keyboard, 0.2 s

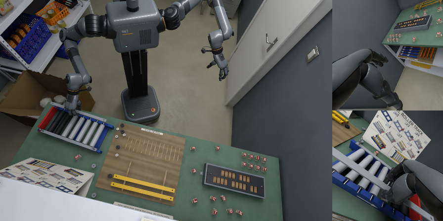R -474 1038 463, -1 100 -5, -31 -5 -95, 14, tips 16 34 123, 25 63 124, 6 64 125, -14 43 56. L 398 854 694, 0 100 0, -67 0 74, 96, tips 17 13 122, 29 -106 123, 6 -107 125, -18 -107 121. Base. Camera 1178, 8 90 43, 100 -9 0

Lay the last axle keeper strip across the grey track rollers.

R> d2 f6 s1 j1 x14
